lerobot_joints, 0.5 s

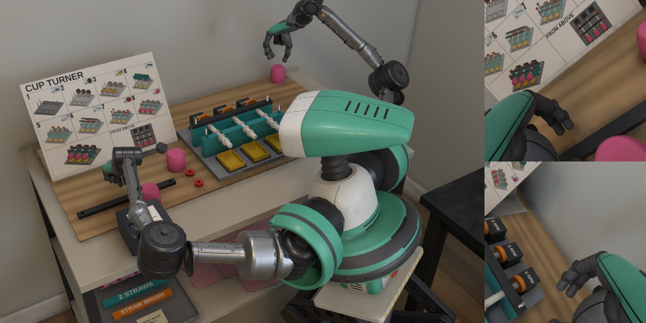R joints 152 72 -90 91 -87 96 -161, 524 -393 273, 0 0 -100, 100 2 0, 35, tips 15 22 125, 24 72 126, 6 72 125, -10 40 66, -21 39 59. L joints 129 49 -105 90 92 -53 18, 672 179 58, 5 -3 -100, -91 41 -5, 35, tips 15 -22 125, 23 -72 126, 7 -73 126, -10 -40 66, -21 -39 60. Torso joints 109. Base. Camera -291 976 1064, 46 -65 -61, -82 -57 -1
{"right_j1.pos": 151.9, "right_j2.pos": 71.9, "right_j3.pos": -90.1, "right_j4.pos": 90.9, "right_j5.pos": -87.2, "right_j6.pos": 95.6, "right_j7.pos": -161.4, "right_grip.pos": 36, "right_thumb_x.pos": 15.2, "right_thumb_y.pos": 22.1, "right_thumb_z.pos": 124.5, "right_index_x.pos": 24.0, "right_index_y.pos": 72.1, "right_index_z.pos": 125.6, "right_middle_x.pos": 6.4, "right_middle_y.pos": 71.6, "right_middle_z.pos": 125.5, "right_ring_x.pos": -9.8, "right_ring_y.pos": 40.4, "right_ring_z.pos": 65.9, "right_little_x.pos": -21.0, "right_little_y.pos": 39.5, "right_little_z.pos": 59.0, "left_j1.pos": 129.0, "left_j2.pos": 49.5, "left_j3.pos": -104.6, "left_j4.pos": 90.0, "left_j5.pos": 91.6, "left_j6.pos": -52.6, "left_j7.pos": 18.4, "left_grip.pos": 37, "left_thumb_x.pos": 14.7, "left_thumb_y.pos": -21.8, "left_thumb_z.pos": 124.8, "left_index_x.pos": 23.3, "left_index_y.pos": -71.9, "left_index_z.pos": 126.1, "left_middle_x.pos": 6.6, "left_middle_y.pos": -72.7, "left_middle_z.pos": 125.6, "left_ring_x.pos": -9.8, "left_ring_y.pos": -40.5, "left_ring_z.pos": 66.0, "left_little_x.pos": -21.3, "left_little_y.pos": -38.9, "left_little_z.pos": 59.6, "t1.pos": 109.2, "forward.pos": 0.0, "left.pos": 0.0, "turn_left.pos": 0.0}

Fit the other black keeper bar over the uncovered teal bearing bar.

{"right_j1.pos": 151.9, "right_j2.pos": 71.8, "right_j3.pos": -90.2, "right_j4.pos": 90.9, "right_j5.pos": -87.3, "right_j6.pos": 95.6, "right_j7.pos": -161.3, "right_grip.pos": 36, "right_thumb_x.pos": 15.0, "right_thumb_y.pos": 22.1, "right_thumb_z.pos": 124.5, "right_index_x.pos": 24.0, "right_index_y.pos": 72.1, "right_index_z.pos": 125.6, "right_middle_x.pos": 6.4, "right_middle_y.pos": 71.3, "right_middle_z.pos": 125.5, "right_ring_x.pos": -9.8, "right_ring_y.pos": 40.4, "right_ring_z.pos": 65.9, "right_little_x.pos": -21.5, "right_little_y.pos": 39.5, "right_little_z.pos": 58.4, "left_j1.pos": 126.5, "left_j2.pos": 49.7, "left_j3.pos": -105.2, "left_j4.pos": 90.5, "left_j5.pos": 89.5, "left_j6.pos": -50.1, "left_j7.pos": 19.3, "left_grip.pos": 37, "left_thumb_x.pos": 14.9, "left_thumb_y.pos": -21.6, "left_thumb_z.pos": 124.8, "left_index_x.pos": 23.3, "left_index_y.pos": -72.0, "left_index_z.pos": 126.0, "left_middle_x.pos": 6.6, "left_middle_y.pos": -71.6, "left_middle_z.pos": 125.6, "left_ring_x.pos": -9.9, "left_ring_y.pos": -40.5, "left_ring_z.pos": 65.9, "left_little_x.pos": -20.8, "left_little_y.pos": -39.0, "left_little_z.pos": 59.4, "t1.pos": 109.2, "forward.pos": 0.0, "left.pos": -0.1, "turn_left.pos": 0.0}
